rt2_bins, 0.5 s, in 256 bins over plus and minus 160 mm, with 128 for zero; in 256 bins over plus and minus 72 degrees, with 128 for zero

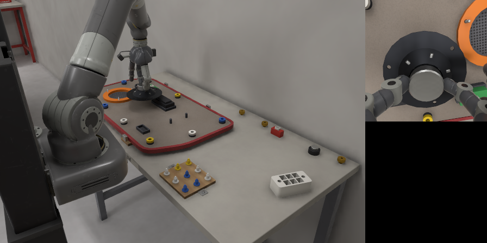R 445 459 991, 0 2 -100, 13 99 2, 48, tips 0 -37 175, 30 96 176, 0 35 178, -30 101 174. Base. Camera -54 -757 1516, 43 76 -48, 86 -51 -2

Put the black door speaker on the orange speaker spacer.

0 93 217 126 128 128 120 198 128 128 128 128 128 128 128 128 128 128 128 128 128 128 128
